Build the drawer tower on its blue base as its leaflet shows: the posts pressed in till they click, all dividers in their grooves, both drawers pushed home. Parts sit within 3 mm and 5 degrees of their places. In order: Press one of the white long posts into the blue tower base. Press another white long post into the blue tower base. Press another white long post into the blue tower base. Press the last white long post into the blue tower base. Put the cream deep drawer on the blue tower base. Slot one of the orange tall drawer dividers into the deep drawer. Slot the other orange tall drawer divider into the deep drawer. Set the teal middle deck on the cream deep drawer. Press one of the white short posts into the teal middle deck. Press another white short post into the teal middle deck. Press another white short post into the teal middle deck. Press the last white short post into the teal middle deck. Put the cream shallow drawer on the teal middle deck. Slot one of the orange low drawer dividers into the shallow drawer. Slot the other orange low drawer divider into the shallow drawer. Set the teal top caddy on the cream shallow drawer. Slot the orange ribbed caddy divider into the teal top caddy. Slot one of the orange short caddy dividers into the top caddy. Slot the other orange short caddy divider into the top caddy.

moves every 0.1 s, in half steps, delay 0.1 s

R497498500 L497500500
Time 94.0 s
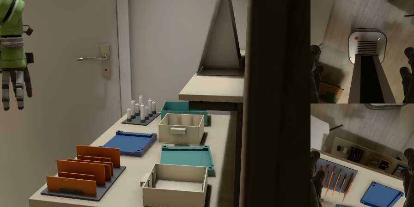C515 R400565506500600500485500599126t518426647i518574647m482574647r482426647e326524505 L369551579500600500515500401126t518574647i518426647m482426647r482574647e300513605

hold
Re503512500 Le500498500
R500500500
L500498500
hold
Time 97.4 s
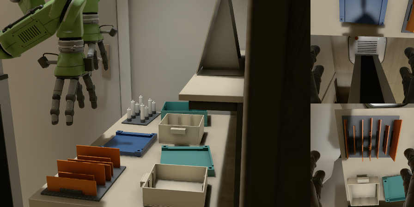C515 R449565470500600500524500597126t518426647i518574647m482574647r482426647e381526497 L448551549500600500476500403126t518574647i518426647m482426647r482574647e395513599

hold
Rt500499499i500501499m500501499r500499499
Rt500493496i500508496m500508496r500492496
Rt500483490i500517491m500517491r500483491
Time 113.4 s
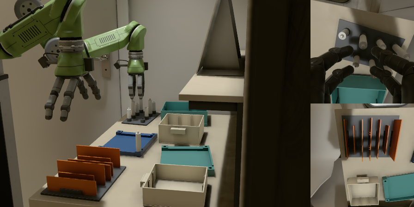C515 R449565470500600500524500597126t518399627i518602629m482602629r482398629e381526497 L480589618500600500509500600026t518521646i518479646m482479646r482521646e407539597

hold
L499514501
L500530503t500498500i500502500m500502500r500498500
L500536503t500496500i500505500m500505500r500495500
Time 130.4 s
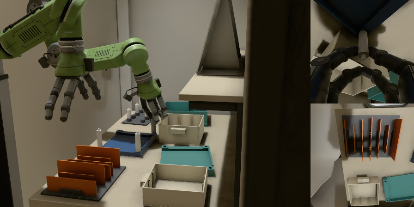C515 R449565470500600500524500597126t518399627i518602629m482602629r482398629e381526497 L501596557529594516456498590008t518513646i518489646m482495645r482505645e416542585

hold
hold
L499504501
L499506501t500480490i500528484m500527483r500473483
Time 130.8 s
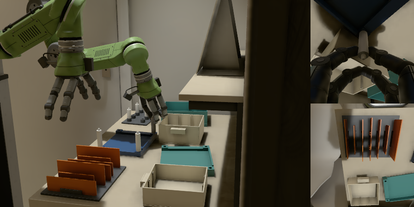C515 R449565470500600500524500597126t518399627i518602629m482602629r482398629e381526497 L501597557529594516456498590008t518513646i518489646m482495645r482505645e416542585

L497504500t500493498i500511496m500510496r500490496
Lt500501500i500499500m500499500r500501500
Li500499500
Lt500501499i500499499m500499499r500501499
Lt500501499i500499499m500499499r500501499
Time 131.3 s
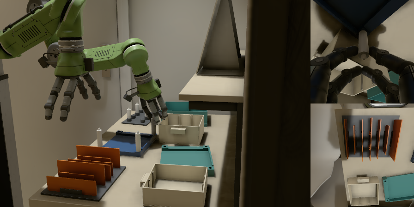C515 R449565470500600500524500597126t518399627i518602629m482602629r482398629e381526497 L501597557529594516456498590015t518517646i518486646m482492645r482507645e416542585

Lt500505500i500495500m500493500r500507500
Lt500509500i500492500m500488501r500513501
Lt500506501i500493501m500488502
Lt500501501m500492501r500508501
L499498501t500498501
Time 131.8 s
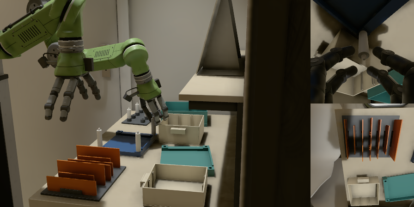C515 R449565470500600500524500597126t518399627i518602629m482602629r482398629e381526497 L501597557529594516456498590029t518524647i518479646m482481646r482519646e416542585

L499488501t500498500m500498500
L499476501r500501500
L499466501
L497460506500498500500
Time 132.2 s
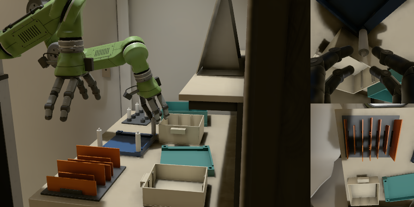C515 R449565470500600500524500597126t518399627i518602629m482602629r482398629e381526497 L501594557529594516456498590027t518522647i518479647m482479646r482521646e416542585

L495458524499492501500
L490460549499484501500
L485468576499474501500
L481478592500468503500
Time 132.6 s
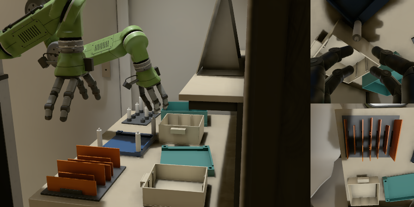C515 R449565470500600500524500597126t518399627i518602629m482602629r482398629e381526497 L500585564527595517449499586027t518522647i518478647m482479647r482521646e414542588

L479488602500464503500
L479492605500464503500
L479496605500464503500
L479498605501462501500
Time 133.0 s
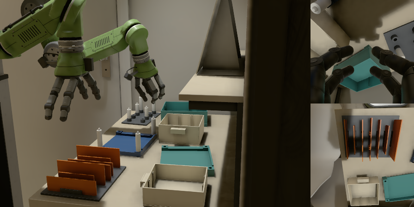C515 R449565470500600500524500597126t518399627i518602629m482602629r482398629e381526497 L495583588520595522427499568027t518522647i518478647m482479647r482521646e410542592

L479500605503462500500
L478502604503462500500
L478504604503464500500
L478504604504464499500
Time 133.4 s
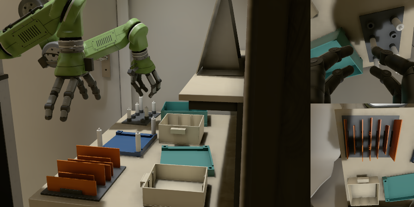C515 R449565470500600500524500597126t518399627i518602629m482602629r482398629e381526497 L490583610513595527412499547027t518522647i518478647m482479647r482521646e407542594

L479506605504464499500
L479508602506464497500
L481510598506464497500
L480512591506466497500
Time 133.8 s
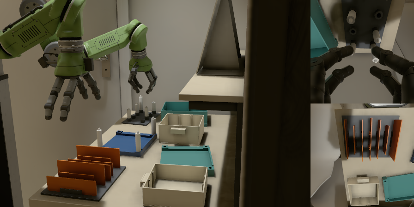C515 R449565470500600500524500597126t518399627i518602629m482602629r482398629e381526497 L486584629508595532403499525027t518522647i518478647m482479647r482521646e408543596

L485512570506476497500
L490512546504484499500
L495508524
hold
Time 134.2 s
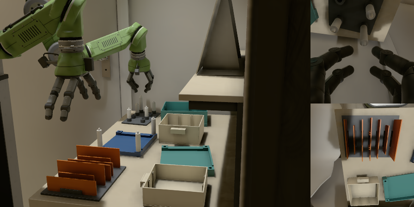C515 R449565470500600500524500597126t518399627i518602629m482602629r482398629e381526497 L484587643503594535400500509027t518522647i518478647m482479647r482521646e410543598

hold
hold
hold
L497514500
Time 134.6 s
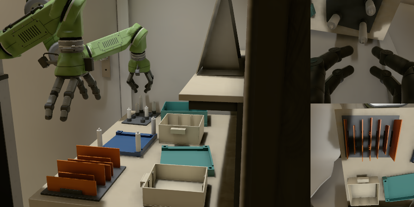C515 R449565470500600500524500597126t518399627i518602629m482602629r482398629e381526497 L484587643503594535400500509027t518522647i518478647m482479647r482521646e410543598

L496530501t500497500i500503500m500503500r500498500
L497538500t500495500i500505500m500505500r500496500
L499536501t500495500i500505500r500496500
L497526500t500495500i500505500m500505500r500496500
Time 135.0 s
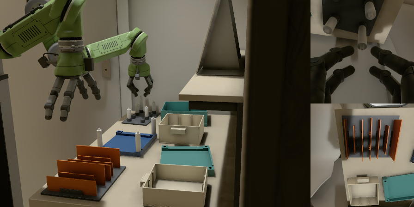C515 R449565470500600500524500597126t518399627i518602629m482602629r482398629e381526497 L484593643503594535400500509020t518518647i518482647m482482647r482519646e409544598

L497514500t500495500i500505500m500505500r500496500
L499506499t500495500i500505500m500505500r500496500
Lt500499500i500501500m500505500r500496500
L497500500t500500499m500505500r500496500
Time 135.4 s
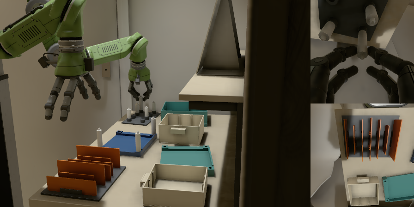C515 R449565470500600500524500597126t518399627i518602629m482602629r482398629e381526497 L484597643503594535400500509013t518514647i518485647m482488647r482514646e409544597

Li500500499m500505500r500495500
Lm500505500r500495500
Lm500505500r500495500
Lr500495500
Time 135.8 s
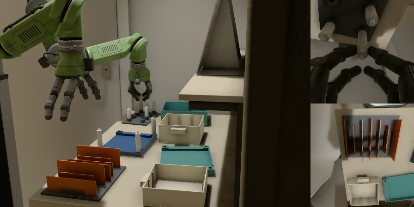C515 R449565470500600500524500597126t518399627i518602629m482602629r482398629e381526497 L484597643503594535400500509014t518514646i518484646m482494647r482508647e408544597

Lt500496499i500506498m500506497r500494498
Lt500488495i500519492m500518490r500483491
Lt500487495m500519490r500482490
Li500518492m500518490
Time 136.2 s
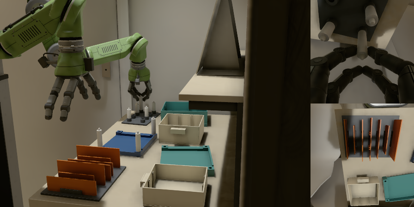C515 R449565470500600500524500597126t518399627i518602629m482602629r482398629e381526497 L484597643503594535400500509010t518513646i518487646m482495646r482506646e408544597

L500494500t500487494i500519492m500519490r500482490
L500488500t500486494m500520489r500481490
L497480500i500520491m500521489r500480489
L496474498t500485493i500521490m500521488
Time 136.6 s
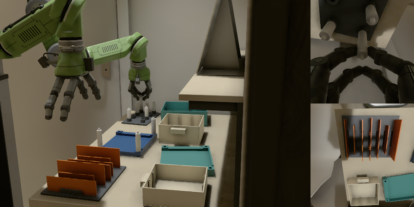C515 R449565470500600500524500597126t518399627i518602629m482602629r482398629e381526497 L484595643503594535400500509010t518512646i518487646m482496646r482506646e409544597

L497462494i500522490m500522488r500479488
L497448484500502500500m500523487r500478488
L491440460500508500500t500483492i500525488m500525485r500476486
L488442433499514501500t500480490i500528485m500528482r500473483
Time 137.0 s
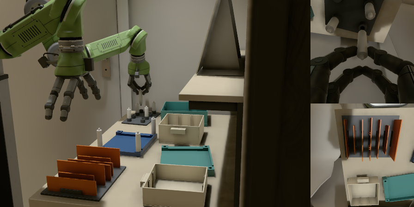C515 R449565470500600500524500597126t518399627i518602629m482602629r482398629e381526497 L483586640504594535401500511010t518512646i518487646m482496646r482506646e408543597

L496454412499516501500t500478488i500532482m500531479r500469480
L504470400499518501500t500475486i500535479m500534475r500466476
L510486394499520501500t500474485i500536478m500535474r500465475
L508498393497520500500
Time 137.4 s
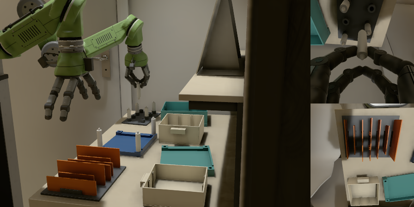C515 R449565470500600500524500597126t518399627i518602629m482602629r482398629e381526497 L484578619509594534403500525009t518512646i518487646m482496645r482506646e405542595

L498506394497520500500
L483510397499520501500
L463514402499518501500
L447516408499518499500
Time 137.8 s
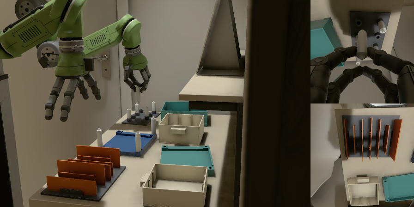C515 R449565470500600500524500597126t518399627i518602629m482602629r482398629e381526497 L481579597513594533408500538009t518512645i518487646m482496645r482506646e401542594

L441522411499518499500
L444528411499520501500
L456536413499520501500
L467542419500518500500
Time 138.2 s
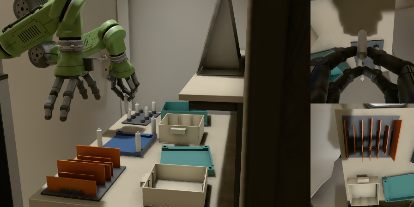C515 R449565470500600500524500597126t518399627i518602629m482602629r482398629e381526497 L470585578518593531414500551009t518512645i518487646m482496645r482506646e395543597

L481542440500512500500
L490534466497506500500
L495520486
L496506496
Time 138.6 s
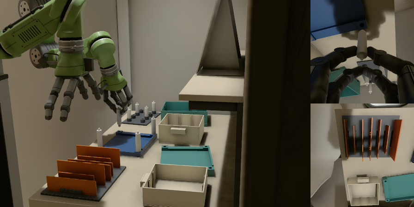C515 R449565470500600500524500597126t518399627i518602629m482602629r482398629e381526497 L468592569520593530417500555009t518512645i518487646m482496645r482506646e396544598

hold
hold
L497506503500502500500
L498514504
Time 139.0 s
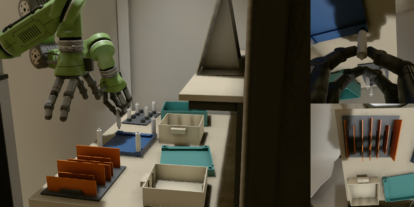C515 R449565470500600500524500597126t518399627i518602629m482602629r482398629e381526497 L468592569520594529417500556009t518512645i518487646m482496645r482506646e395544598

L499516501
L499512501
L499512501
L499514501
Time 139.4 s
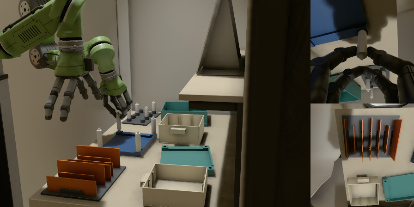C515 R449565470500600500524500597126t518399627i518602629m482602629r482398629e381526497 L468596569520594529417500556009t518512645i518487646m482496645r482506646e395544598

L496518501
L496518501
L494522503t501476486
L493528504
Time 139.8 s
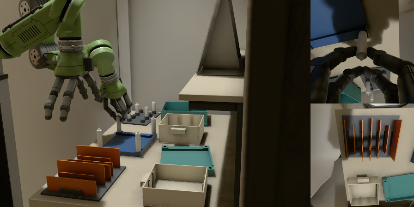C515 R449565470500600500524500597126t518399627i518602629m482602629r482398629e381526497 L468598569521594529417501556008t518511645i518487645m482496645r482506646e395544598

L493528504
hold
L494516503
L497506503
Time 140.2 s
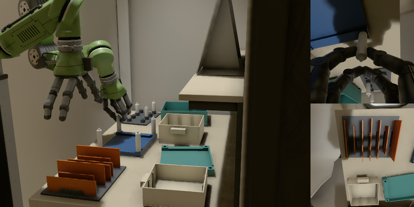C515 R449565470500600500524500597126t518399627i518602629m482602629r482398629e381526497 L468598569521594528417502556008t518511644i518487645m482496645r482506646e394544599

L497498503
L499492501
L497488500
L497488500
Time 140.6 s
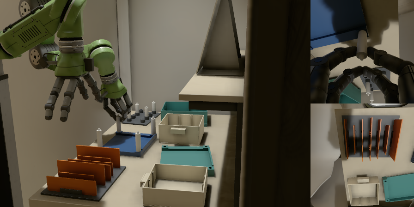C515 R449565470500600500524500597126t518399627i518602629m482602629r482398629e381526497 L468597569520594529417500556009t519511645i518487645m482496645r482506646e395545598

L497492500
hold
hold
hold
